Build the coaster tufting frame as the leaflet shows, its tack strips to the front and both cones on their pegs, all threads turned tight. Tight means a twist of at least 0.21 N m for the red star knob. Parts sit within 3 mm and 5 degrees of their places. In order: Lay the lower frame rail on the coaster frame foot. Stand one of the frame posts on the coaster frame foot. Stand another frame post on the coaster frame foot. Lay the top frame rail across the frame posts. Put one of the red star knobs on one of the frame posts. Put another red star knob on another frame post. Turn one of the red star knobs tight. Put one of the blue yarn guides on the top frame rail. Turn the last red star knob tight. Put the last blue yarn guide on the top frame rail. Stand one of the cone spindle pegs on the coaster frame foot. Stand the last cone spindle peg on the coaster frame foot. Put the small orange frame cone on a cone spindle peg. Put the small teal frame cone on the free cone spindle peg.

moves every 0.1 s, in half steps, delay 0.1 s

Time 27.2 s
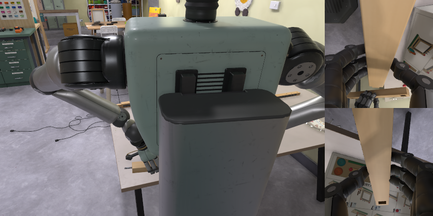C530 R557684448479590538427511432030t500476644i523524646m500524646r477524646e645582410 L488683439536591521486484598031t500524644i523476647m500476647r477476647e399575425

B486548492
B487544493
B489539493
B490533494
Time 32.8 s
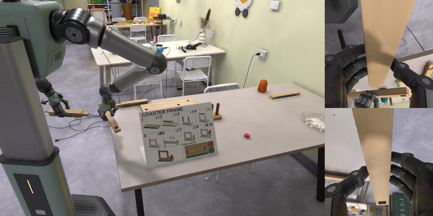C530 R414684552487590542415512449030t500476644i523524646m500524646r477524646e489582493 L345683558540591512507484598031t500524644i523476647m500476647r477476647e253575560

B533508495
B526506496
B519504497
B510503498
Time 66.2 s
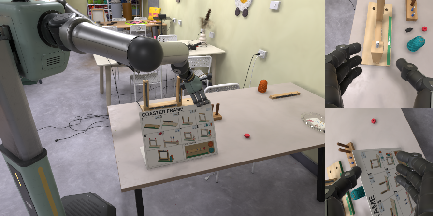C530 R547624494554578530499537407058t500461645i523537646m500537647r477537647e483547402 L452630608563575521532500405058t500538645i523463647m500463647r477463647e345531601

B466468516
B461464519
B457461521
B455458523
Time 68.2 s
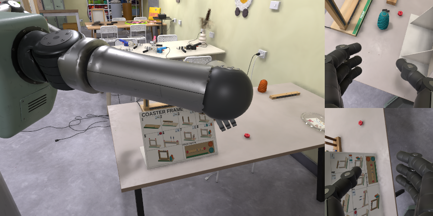C530 R561624446545578543522537410058t500461645i523537646m500537647r477537647e523546342 L442630534556575536554500416058t500538645i523463647m500463647r477463647e340532499

B492464509
B490457510
B489451512
B489447513
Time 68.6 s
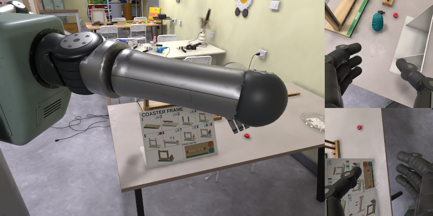C530 R574624441544578544524537410058t500461645i523537646m500537647r477537647e536547337 L452629525555575538556501417058t500538645i523463647m500463647r477463647e349531490

B488443515
B488444515
B489445514
B489448513
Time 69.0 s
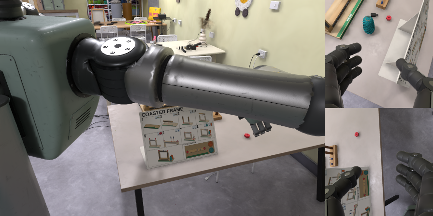C530 R593624437542578546528537411058t500461645i523537646m500537647r477537647e559546331 L467630516553575540560501420058t500538645i523463647m500463647r477463647e366532476

B490452512
B491460510
B493468508
B495476506
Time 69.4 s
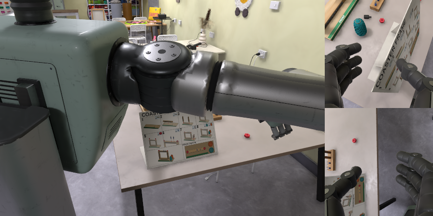C530 R608624433540578547531537412058t500461645i523537646m500537647r477537647e578546327 L480629508551575542562501422058t500538645i523463647m500463647r477463647e380532465

B497486504
hold
B501498501
B502496501
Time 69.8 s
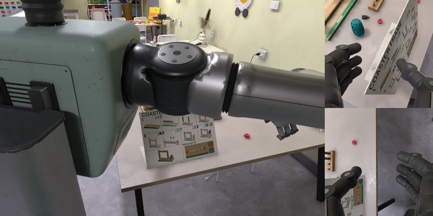C530 R612624433540578548532537413058t500461645i523537646m500537647r477537647e585546326 L483630506551575542563501423058t500538645i523463647m500463647r477463647e384532461

B503492503
L506498496 B504489504
B505486505
B506484506
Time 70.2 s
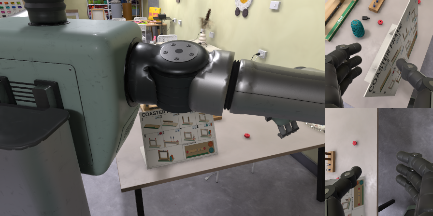C530 R614624435539578548533537413058t500461645i523537646m500537647r477537647e588546327 L485630507551575543564501423058t500538645i523463647m500463647r477463647e387532461

B507481507
B508478508
B509476509
B510473510
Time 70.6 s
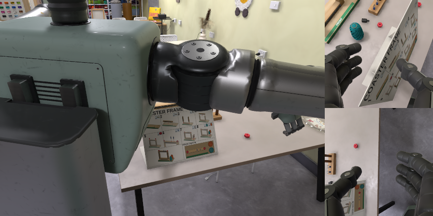C530 R621624441538578549535537414058t500461645i523537646m500537647r477537647e597546331 L490630509550575544566501425058t500538645i523463647m500463647r477463647e393532461

B511471511
B512467512
B513465513
B514463514
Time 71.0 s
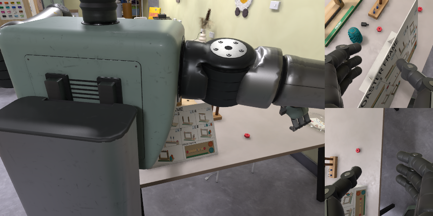C530 R632624449537578550537537415058t500461645i523537646m500537647r477537647e611546338 L499630513548575546568501427058t500538645i523463647m500463647r477463647e403532461

B515461515
B516459515
B517455516
B517454517
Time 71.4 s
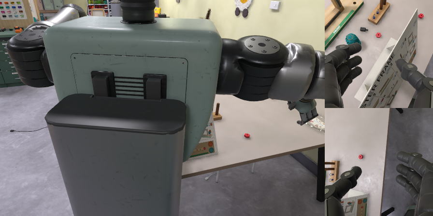C530 R646624460534578552541537417058t500461645i523537646m500537647r477537647e629546349 L509630518546575548572501430058t500538645i523463647m500463647r477463647e416532462

B518452518
B519451519
B520449519
B520447520
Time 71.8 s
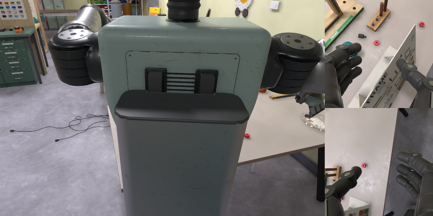C530 R662624475531578554546537419058t500461645i523537646m500537647r477537647e651546362 L522630525543575550575501434058t500538645i523463647m500463647r477463647e432532464

B521446520
B522443521
B523441522
B523440522
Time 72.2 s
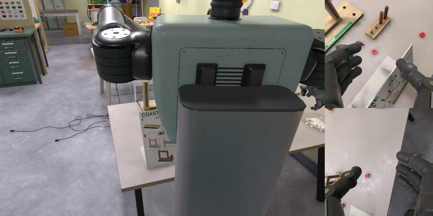C530 R678624492528578556551537422058t500461645i523537646m500537647r477537647e675546379 L536630534540575553579501439058t500538645i523463647m500463647r477463647e449532467

B524439523
B524439523
B524439523
B524437523
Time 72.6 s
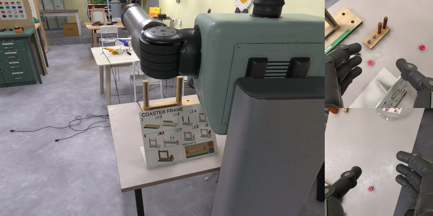C530 R696624513524578557556537426058t500461645i523537646m500537647r477537647e700546400 L552630545536575555583501445058t500538645i523463647m500463647r477463647e469532472

B524436524
B525435524
B525435524
B525436524
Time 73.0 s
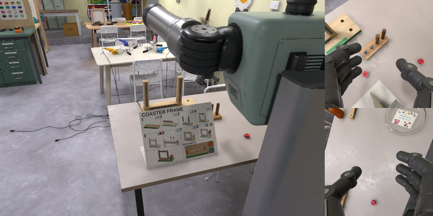C530 R713624536520578559561537430058t500461645i523537646m500537647r477537647e725546423 L566629557532575558587501451058t500538645i523463647m500463647r477463647e489532478

B526435525
B525435524
B526434525
B525435524
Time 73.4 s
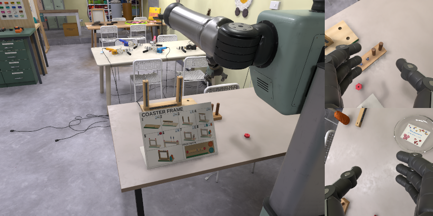C530 R728624561515578560566537435058t500461645i523537646m500537647r477537647e748546449 L580630571528575560591500458058t500538645i523463647m500463647r477463647e509532486

B525436524
B525435524
B525437524
B524437523
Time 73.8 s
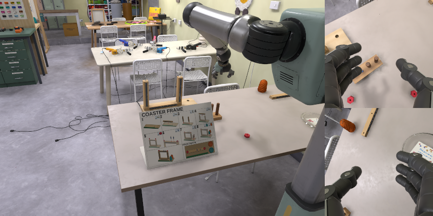C530 R741624586511578561571537440058t500461645i523537646m500537647r477537647e770546476 L593630585523575562593501464058t500538645i523463647m500463647r477463647e529532496

B524437524
B524438523
B523441522
B523440522
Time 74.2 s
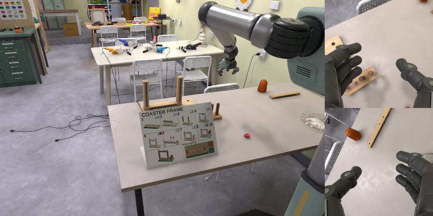C530 R752624611506578562575537445058t500461645i523537646m500537647r477537647e788546504 L604630600519575564596501471058t500538645i523463647m500463647r477463647e546532506

B522441522
B521444521
B522445521
B521448520
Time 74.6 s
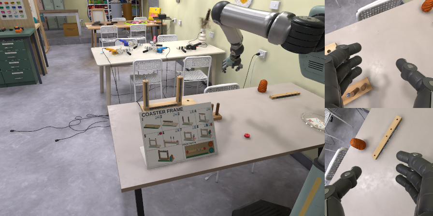C530 R761624635502578562579537450058t500461645i523537646m500537647r477537647e804546531 L614630614514575565597501477058t500538645i523463647m500463647r477463647e563532517

B520448519
B518451518
B518453517
B518454517
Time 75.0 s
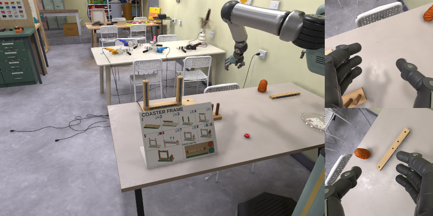C530 R767624657499578562581537455058t500461645i523537646m500537647r477537647e816546555 L621630628511575565599501483058t500538645i523463647m500463647r477463647e576532528

B517455517
B515458516
B515461515
B514464513
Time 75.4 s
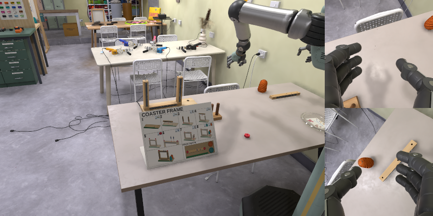C530 R771624676495578562583537459058t500461645i523537646m500537647r477537647e826546577 L627630639507575566599501488058t500538645i523463647m500463647r477463647e587531537

B513465513
B512468512
B511470511
B510473510
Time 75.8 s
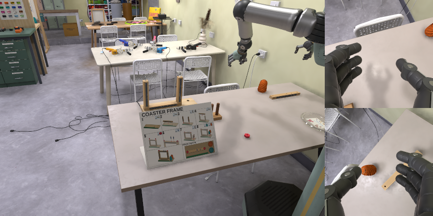C530 R774624690493578562585537462058t500461645i523537646m500537647r477537647e832546595 L631630648505575566600501492058t500538645i523463647m500463647r477463647e595531545

B509476509
B508478508
B507481507
B506484506
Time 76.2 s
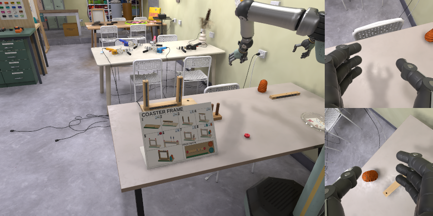C530 R775624701492578562586537465058t500461645i523537646m500537647r477537647e837546607 L634630655503575566600501494058t500538645i523463647m500463647r477463647e601531551

B505487505
B504489504
B503492503
B502495502
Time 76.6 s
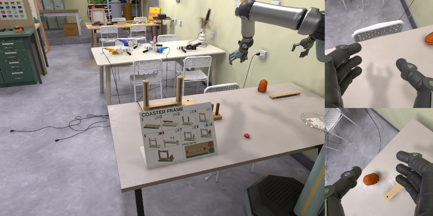C530 R776624706491578561586537466058t500461645i523537646m500537647r477537647e839546614 L636630658502575566600501496058t500538645i523463647m500463647r477463647e604531555

hold
hold
hold
R490530484494530517500t500498500i500502500m500502500r500502500
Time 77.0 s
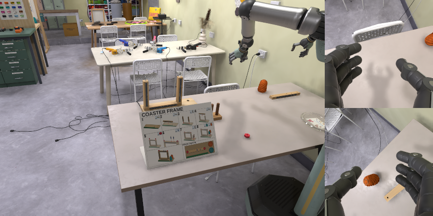C530 R776624707491578561586537466058t500461645i523537646m500537647r477537647e839546616 L636630659502575566600501496058t500538645i523463647m500463647r477463647e605531555

R482562476488560534500
R478572474487576544500m500502500r500502500
R479566476487582546500
R483560474488584545500
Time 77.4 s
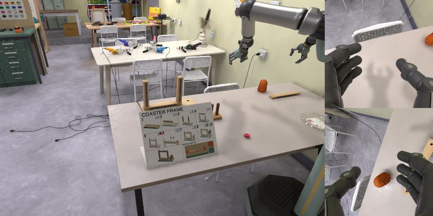C530 R772637703497582558551551431061t500460645i523538646m500538647r477538647e834545623 L636630659502575566600501496058t500538645i523463647m500463647r477463647e605532555

R485552476489586544500
R485550476491588542500e450508546
R485548479492590541500
R485550479494590540500
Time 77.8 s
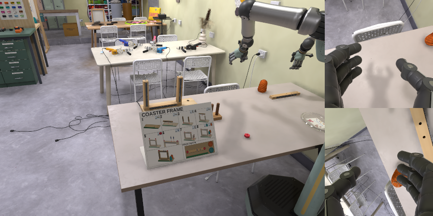C530 R769649698505586551482551416061t500460645i523538646m500539647r477538647e825545633 L636630659502575566600501496058t500538645i523463647m500463647r477463647e605531555

R483546483497592537500
R486546483497592534500
R488544481498590533500
R486546480500594531500e446524530
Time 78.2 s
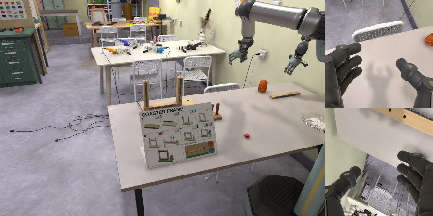C530 R766660695513590542421535449061t500460645i523538646m500539647r477538647e814549640 L636630659502575566600501496058t500538645i523463647m500463647r477463647e605531555

R486546480500594528500
R486548483502594525500
R488550481503594523500
R488552481504594521500
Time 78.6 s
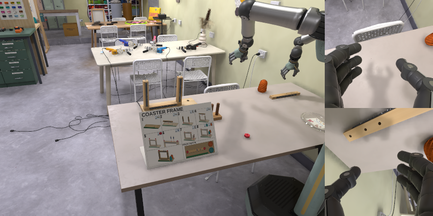C530 R763671691520593532402516515061t500460645i523538646m500539647r477538647e804555645 L636630659502575566600501496058t500538645i523463647m500463647r477463647e605531555

R488554481504592518500e445542512
R488558481504592516500
R489562483503592514500
R495566483501582510500
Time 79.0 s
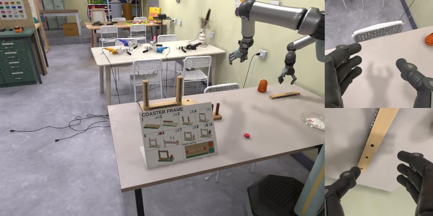C530 R761684688525595518434503575061t500460645i523538646m500539647r477538647e793565647 L636630659502575566600501496058t500538645i523463647m500463647r477463647e605531555

R499560487501566507500
R499534493501536504500
R500510497501512501500
hold
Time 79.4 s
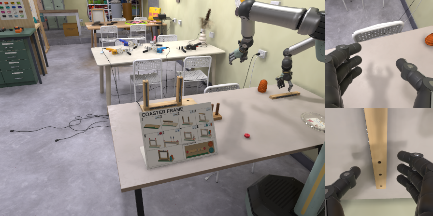C530 R761695686526596508469500595061t500460645i523538646m500539647r477538647e785575646 L636630659502575566600501496058t500538645i523463647m500463647r477463647e605531555

hold
R500496497
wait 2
R499498499
hold
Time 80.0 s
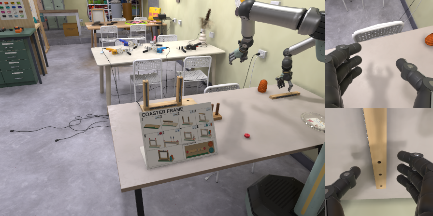C530 R761695686526596509469500595061t500460645i523538646m500539647r477538647e785575646 L636630659502575566600501496058t500538645i523463647m500463647r477463647e605531555

R499496499
hold
hold
R508528500t500503500i500497500m500497500r500497500
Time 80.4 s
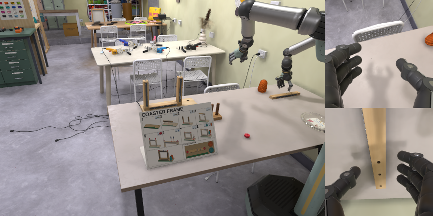C530 R761695686526596509469500595061t500460645i523538646m500539647r477538647e785575646 L636630659502575566600501496058t500538645i523463647m500463647r477463647e605531555

R517556500501502499500t500506500
R517558500t500501500i500499500m500499500r500499500
R513546502t500503500i500498500m500498500r500498500
R510532499t500500499i500499500m500499500r500499500
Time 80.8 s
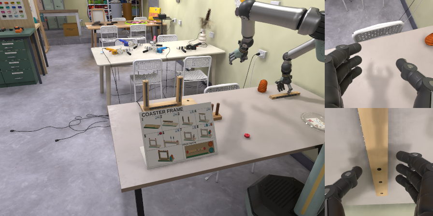C530 R763704687527596508469500595056t500463645i523536646m500537647r477536647e781581644 L636630659502575566600501496058t500538645i523463647m500463647r477463647e605531555

R509522497t500501500
R501510499t500499500
hold
R500498497
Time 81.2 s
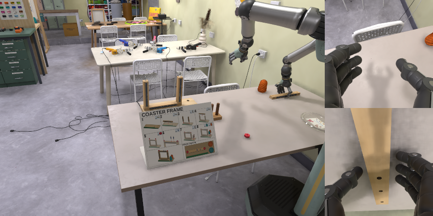C530 R765710687526596509469500595055t500463645i523536646m500536647r477536647e778585642 L636630659502575566600501496058t500538645i523463647m500463647r477463647e605531555

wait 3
Rt500503500i500497500m500496500r500497500
Rt500507500i500493500m500493500r500493500
Rt500510500i500490500m500490500r500490500
Rt500512500i500489500m500489500r500488500
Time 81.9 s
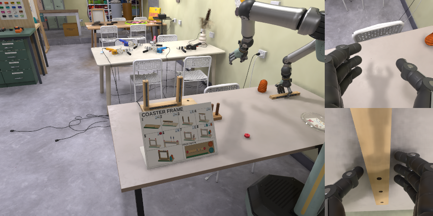C530 R765710687526596509469500595048t500466645i523532647m500532647r477532647e778585642 L636630659502575566600501496058t500538645i523463647m500463647r477463647e605531555

Rt500503500i500499500m500498500r500498500
Rt500512497i500494499m500494499r500494499
Rt500500499i500498500m500497500r500498500
Rt500502500i500499500m500498500r500499500
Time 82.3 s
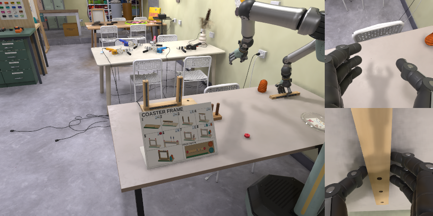C530 R765710687526596509469500595033t500474644i523525646m500525647r477525646e778585642 L636630659502575566600501496058t500538645i523463647m500463647r477463647e605531555

Rt500511497i500495499m500494499r500494499
Rt500522492i500490497m500489497r500489497
Rt500526490i500487496m500487496r500487496
Rt500523491
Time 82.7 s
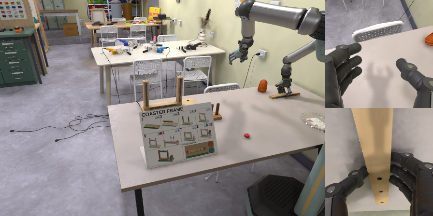C530 R765710687526596509469500595031t500476644i523524646m500524647r477524647e778585642 L636630659502575566600501496058t500538645i523463647m500463647r477463647e605531555

R500492497t500523491i500487496m500486495r500486495
R500484497t500522492m500486496r500487496
R500474497i500488497m500487496e504482510
R500464497t500521492
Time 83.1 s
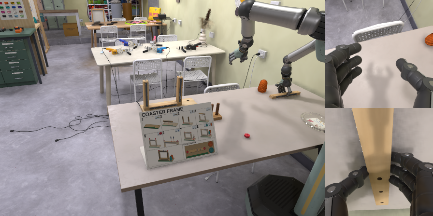C530 R765708687526596509469500595030t500476644i523524646m500524647r477524646e779584643 L636630659502575566600501496058t500538645i523463647m500463647r477463647e605531555

R500454497
R500446497
R500454497
R500474497
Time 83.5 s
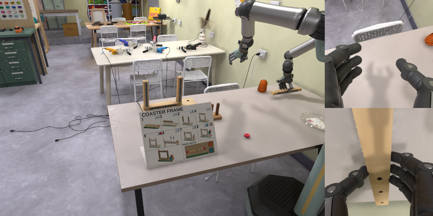C530 R765699687526596509469499595030t500476644i523524646m500524647r477523646e784578645 L636630659502575566600501496058t500538645i523463647m500463647r477463647e605531555

R500492497
hold
Rt500520493i500489497r500488497
hold
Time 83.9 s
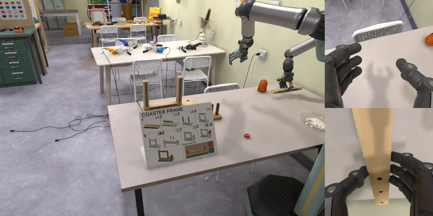C530 R765698687526596509469500595030t500476644i523524646m500524647r477523646e786576645 L636630659502575566600501496058t500538645i523463647m500463647r477463647e605531555

Rm500488497
hold
R499498496
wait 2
R500496497
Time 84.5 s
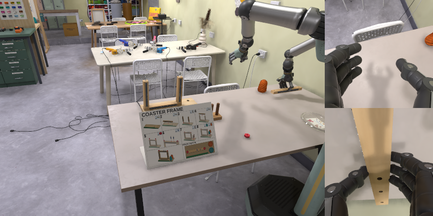C530 R765698687526596509469500595030t500476644i523524646m500524647r477524647e785576645 L636630659502575566600501496058t500538645i523463647m500463647r477463647e605531555

hold
Lt500506502i500490501m500494501r500490501
Lt500518504i500472501m500482503r500472500
Lt500526503i500447490m500471502r500447490
Lt500530499i500453487m500470498r500453487
Lt500520498i500468487m500479497r500467486
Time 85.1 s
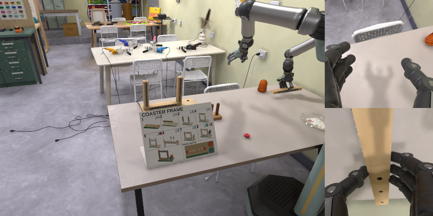C530 R765698687526596509469500595030t500476644i523524646m500524647r477524647e786576645 L636630659502575566600501496089t500553648i523436648m500447650r477436647e605531555

Lt500512497i500482488r500481488
Lt500508498i500490492r500489492
Lt500505498i500495495
Rt500519493r500489496 B499499500
